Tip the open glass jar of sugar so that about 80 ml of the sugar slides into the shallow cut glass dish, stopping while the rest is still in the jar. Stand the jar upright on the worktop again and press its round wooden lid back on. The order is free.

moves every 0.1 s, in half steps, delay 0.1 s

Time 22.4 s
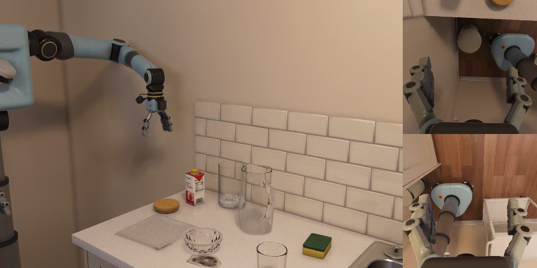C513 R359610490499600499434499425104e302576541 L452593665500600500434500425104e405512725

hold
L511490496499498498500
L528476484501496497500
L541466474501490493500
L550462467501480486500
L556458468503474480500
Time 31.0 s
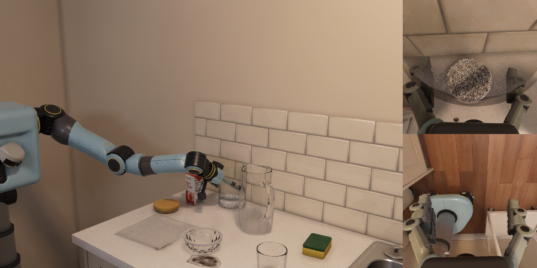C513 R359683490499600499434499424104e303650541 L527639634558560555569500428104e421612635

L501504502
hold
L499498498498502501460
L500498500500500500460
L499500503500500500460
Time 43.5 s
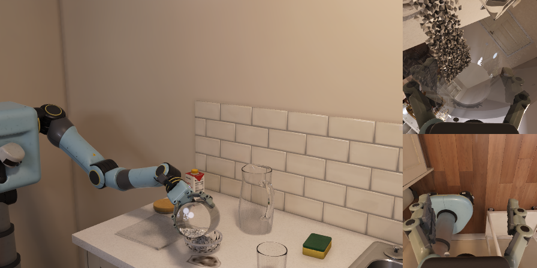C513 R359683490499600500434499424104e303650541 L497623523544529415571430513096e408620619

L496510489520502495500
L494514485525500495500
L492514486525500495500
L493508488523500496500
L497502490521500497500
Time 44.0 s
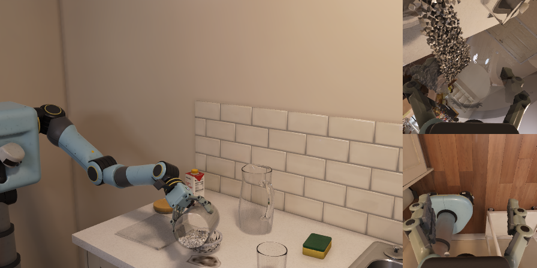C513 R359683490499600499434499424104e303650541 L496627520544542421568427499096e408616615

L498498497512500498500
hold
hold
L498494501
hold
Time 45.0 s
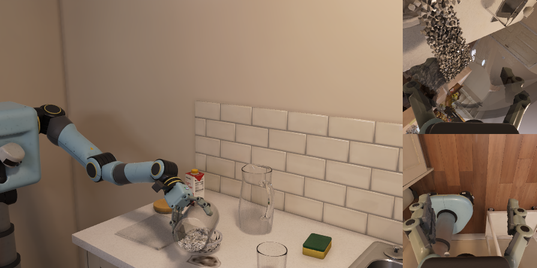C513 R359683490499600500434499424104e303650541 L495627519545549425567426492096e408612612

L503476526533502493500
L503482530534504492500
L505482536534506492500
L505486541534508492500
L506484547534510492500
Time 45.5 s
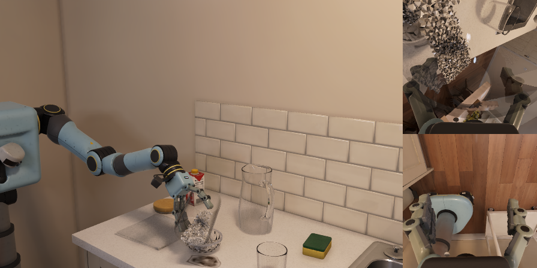C513 R359683490499600500434499424104e303650541 L497623526547566441561428468096e410605609

L507488553534510492500
L509486557533510490500
L510490561533510488500
L510490566533510488500
L510494570534510487500
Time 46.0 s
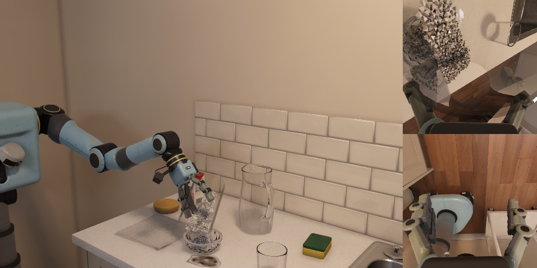C513 R359683490499600500434499424104e303650541 L499621540549577458550436441096e412602611

L512496574534512487500
L513498575532512487500
L512502578532510487500
L513502580533510486500
L513506580533510486500
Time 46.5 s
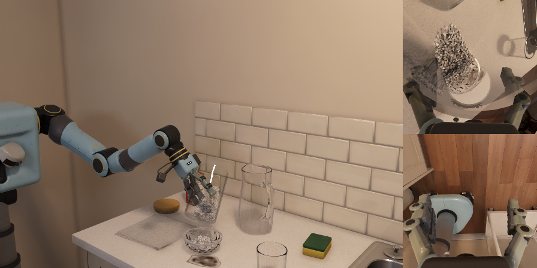C513 R359683490499600500434499424104e303650541 L503621560555580477536452420096e413608615

L514508582532510484500
L514512582531510482500
L512514578531510482500
L513518575531510482500
L513520571531510482500
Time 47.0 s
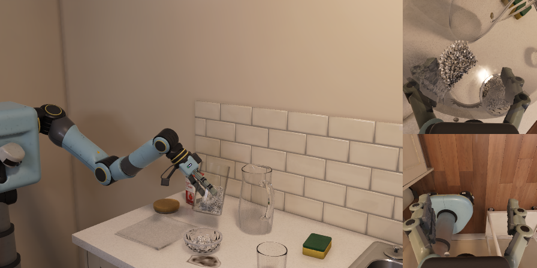C513 R359683490499600500434499424104e303650541 L507624580566575493521473406096e412619623

L512522569530510480500
L510524561528510480500
L508532555526510481500
L508536546523508484500
L504536535515506489500
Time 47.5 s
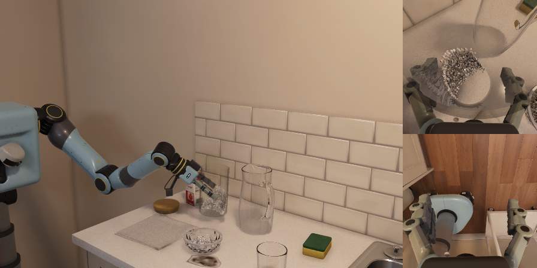C513 R359683490499600500434499424104e303650541 L510632596578563504509495401096e409631634

L501532522
L500526512
L500518504502500499510
L498508501
hold
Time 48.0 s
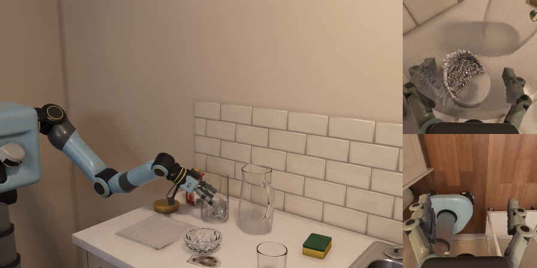C513 R359683490499600500434499424104e303650541 L511640600580560505507500400101e406636640

hold
hold
hold
L498500501
L498502501
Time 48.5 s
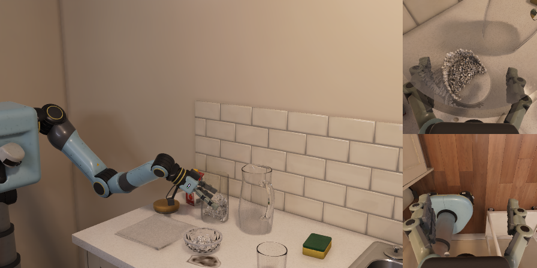C513 R359683490499600500434499424104e303650541 L511640600580560506507500400104e406637640

hold
L500500500
hold
hold
hold
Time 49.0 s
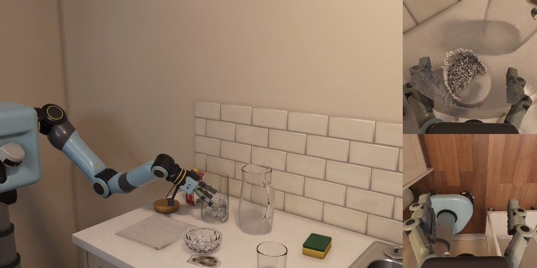C513 R359683490499600500434499424104e303650541 L511640600580560506507500400104e406637640

hold
hold
hold
hold
hold
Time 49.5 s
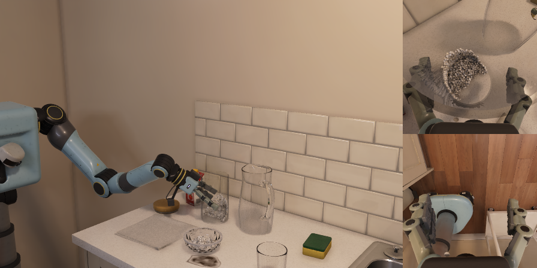C513 R359683490499600499434499424104e303650541 L511640600580560506507500400104e406637640

L468494500
L436490500498500501500
L408488504499504503500
L400486511501508506500
L408490516501518513500
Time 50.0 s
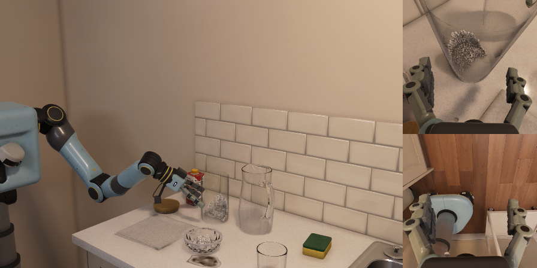C513 R359683490499600500434499424104e303650541 L497638600579561503505499400104e400643642

L422492517499526519500
L433494520501532522500
L439496523504534523500
L446498526505534525500
L452498529505532525500
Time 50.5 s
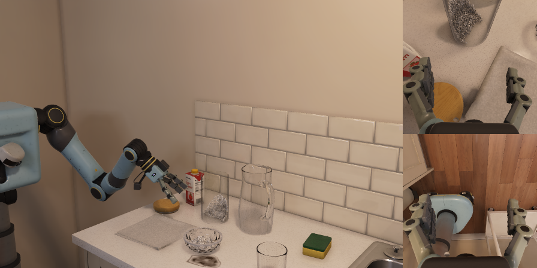C513 R359683490499600500434499424104e303650541 L477637605567573486480500402104e398647657

L458498531507532524500
L463500532508534523500
L468502532508534523500
L473504534510534522500
L478504533512534521500
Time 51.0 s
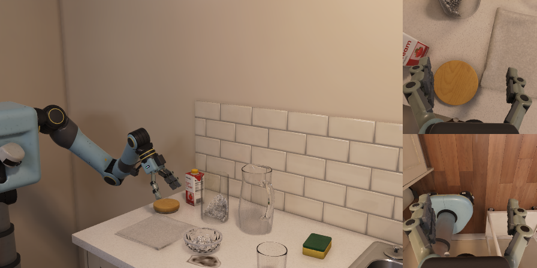C513 R359683490499600500434499424104e303650541 L467637613546585475452500412104e406638678

L482508533512532521500
L486512536511524519500
L490514535512514516500
L495510524509506511500
hold
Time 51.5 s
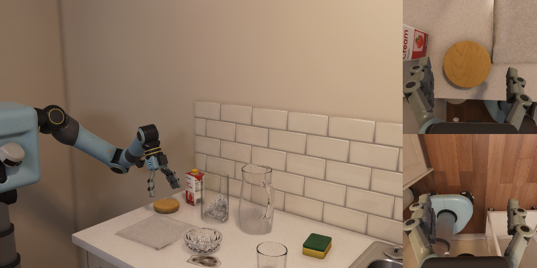C513 R359683490499600499434499424104e303650541 L464640622526594477435500424104e410629690

L498500501
hold
L500502500
L505520497
L509540495
L505550497
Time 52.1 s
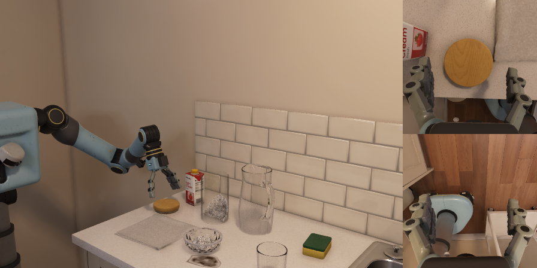C513 R359683490499600499434499424104e303650541 L464642622525594478435500424104e409630690

L502546499501500497500
L498538501
L498526501
hold
L500502500
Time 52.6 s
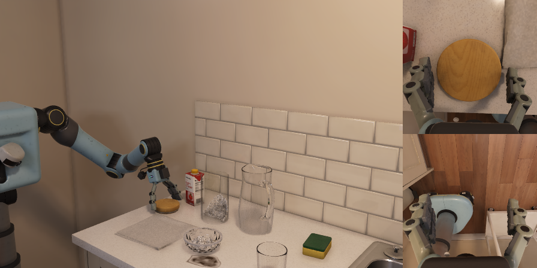C513 R359683490499600500434499424104e303650541 L465653622526594478435500424104e405635690

hold
L500500500500500500460
L500500500500500500460
L500498500500500500460
L498498501500500500460
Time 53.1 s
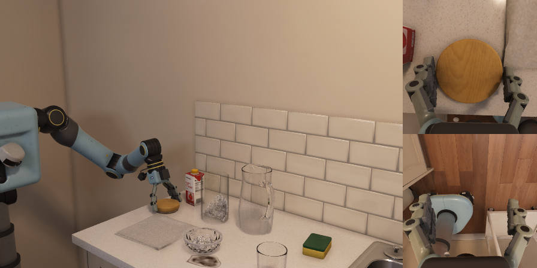C513 R359683490499600499434499424104e303650541 L465654622526594478435500424095e405635690

L498498501500500500490
L500498500500500500490
L500498500500500500490
hold
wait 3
L500472496
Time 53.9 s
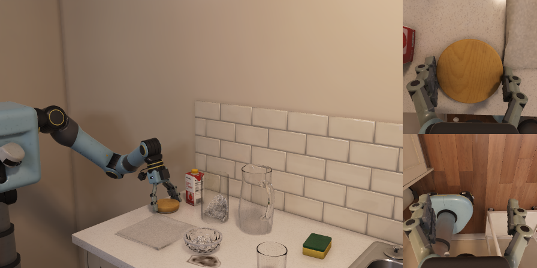C513 R359683490499600499434499424104e303650541 L465653622526594478435500424093e405635690

L501442490499500498500
L504416479494498494500
L507406468490496490500
L516402459486494483500
L525406451483494478500
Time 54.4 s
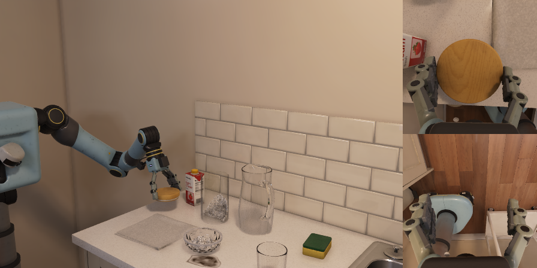C513 R359683490499600499434499424104e303650541 L466638618530592475436500423093e410631685

L537410451482492476500
L548414452482492476500
L559424455486490480500
L569432459490490487500
L580444466498490497500
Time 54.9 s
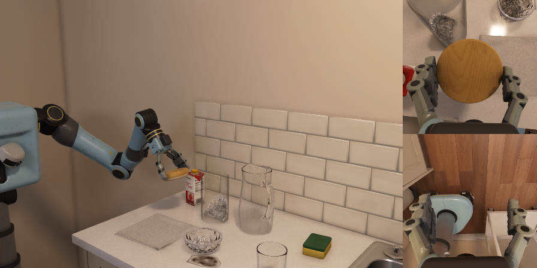C513 R359683490499600499434499424104e303650541 L476615605548580465441500419093e416628668

L589456475504490502500
L596470482510490513500
L594482490514490520500
L579496497516490523500
L560506500516492523500
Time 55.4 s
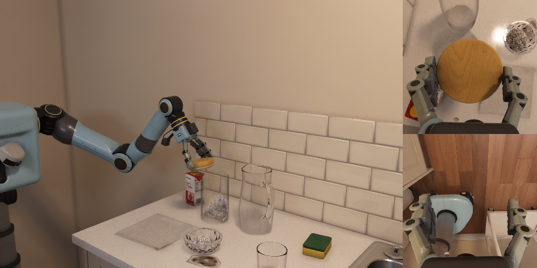C513 R359683490499600499434499424104e303650541 L500605599544585472448499415093e425610644

L540512502514494520500
L523514503511498515500
L508512502507500508500
hold
hold
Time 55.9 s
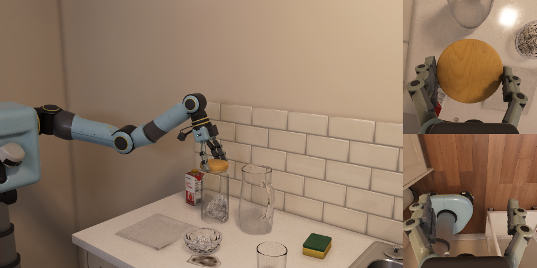C513 R359683490499600499434499424104e303650541 L510607599530594483452499413093e428591635

hold
L499506505
L498514508
L499518507
L499516503
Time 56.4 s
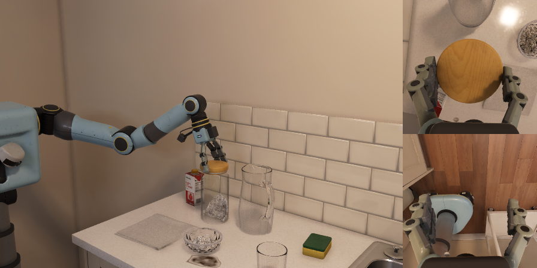C513 R359683490499600500434499424104e303650541 L510609600530594483452499413093e428593636

L498516501
L498518501
L498518501
L500514500
L498510501
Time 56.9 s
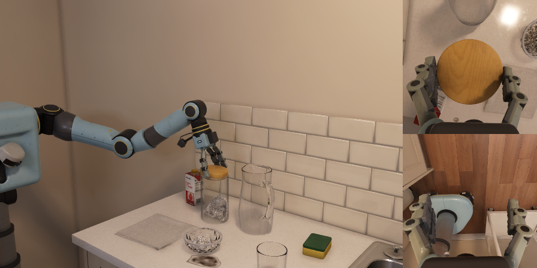C513 R359683490499600500434499424104e303650541 L510613600530594483452499413093e427596637

hold
hold
hold
L500512500
L500514500
hold
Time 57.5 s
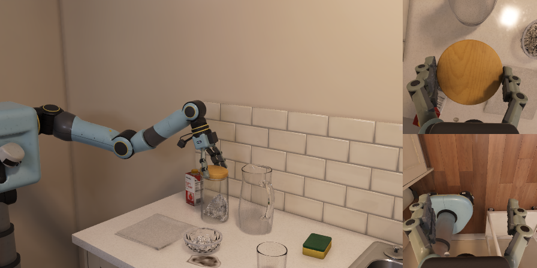C513 R359683490499600500434499424104e303650541 L510613600530594482452499412093e427597637

L498516501
hold
hold
L498510501
L498506501
L498502501
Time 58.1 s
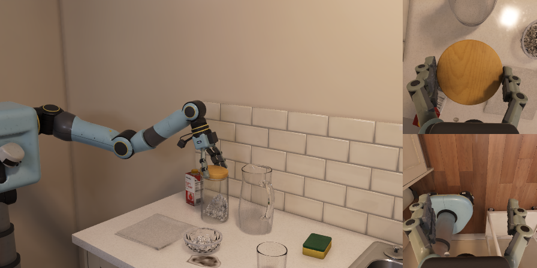C513 R359683490499600500434499424104e303650541 L510613600531594482452499412093e427597637

L497498502
hold
hold
hold
L498494501499500498500
L500490500499500494500
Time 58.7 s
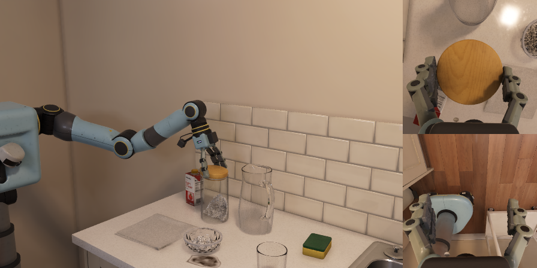C513 R359683490499600499434499424104e303650541 L510613600530594483452499412093e427597637

L502490499497500490500
L502492499496500489500
L502494499495500491500
L500498500498500497500
hold
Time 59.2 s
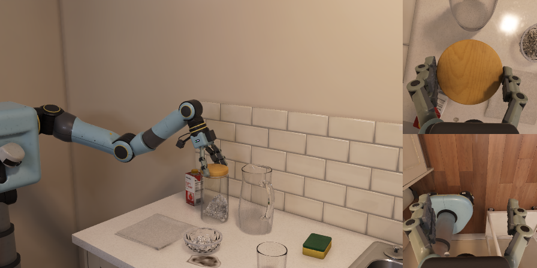C513 R359683490499600500434499424104e303650541 L510612600537591480452501412093e427601638

hold
hold
L499500498
L499504498
L497508499
L498512501
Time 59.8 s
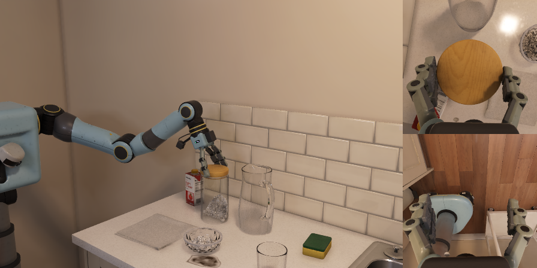C513 R359683490499600499434499424104e303650541 L510612599537591480452501412093e427601638

L498514501
L498510501
hold
hold
L500502500
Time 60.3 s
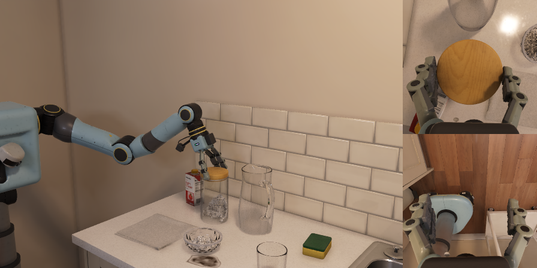C513 R359683490499600499434499424104e303650541 L510614599537591480452501412093e426603639

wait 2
L500506500
L500508500
L500512500
L502514499
hold
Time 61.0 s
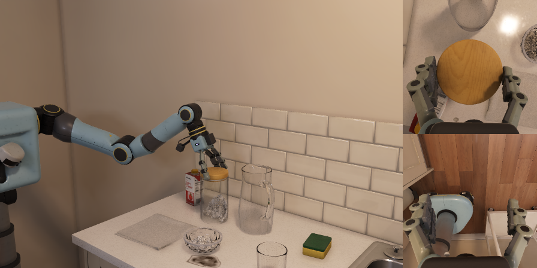C513 R359683490499600499434499424104e303650541 L510615599538591480452501412093e426603639

hold
L500508500
L498504501
L498500501
L498498501
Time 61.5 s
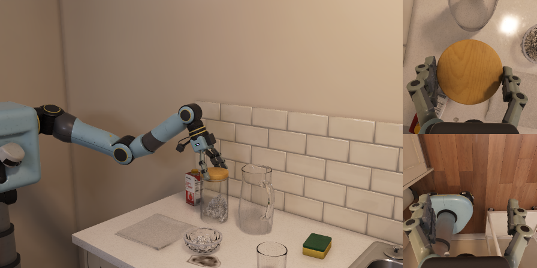C513 R359683490499600500434499424104e303650541 L510615599537591480452501412093e426603639

hold
hold
L498498501500500500511
hold
hold
hold
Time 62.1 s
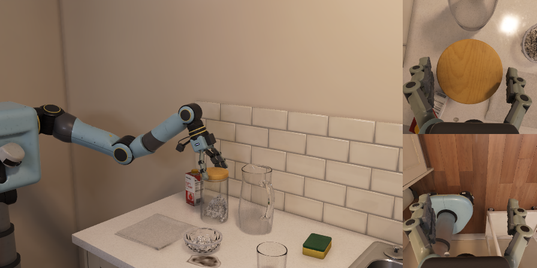C513 R359683490499600499434499424104e303650541 L510615599537591480452501412104e426603639

L498486501
L498464501
L494440501
L488424502
L482422505
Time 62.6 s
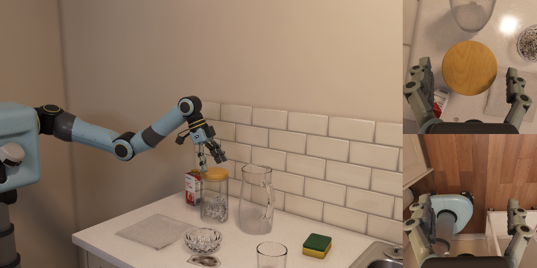C513 R359683490499600499434499424104e303650541 L509606600537591480452501412104e427599638

L477436508
L480460509
L490482506
hold
hold
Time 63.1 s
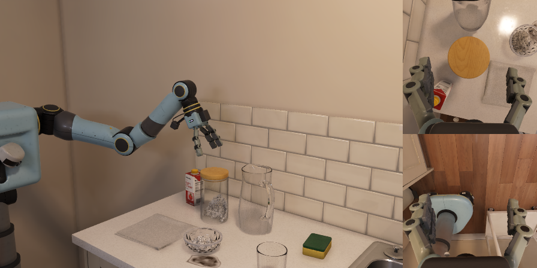C513 R359683490499600500434499424104e303650541 L505594601537591480452501412104e428594637

hold
hold
hold
hold
hold
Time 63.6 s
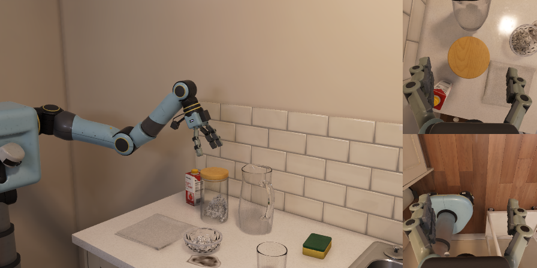C513 R359683490499600499434499424104e303650541 L505594601537591480452501412104e428594637

hold
hold
hold
hold
hold
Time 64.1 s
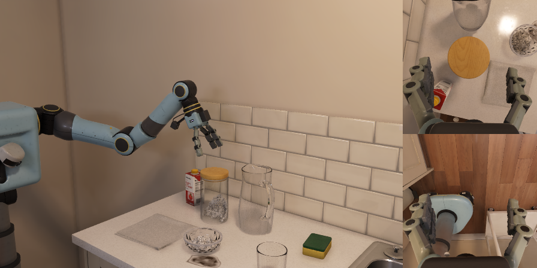C513 R359683490499600499434499424104e303650541 L505594601537591480452501412104e428594637

done
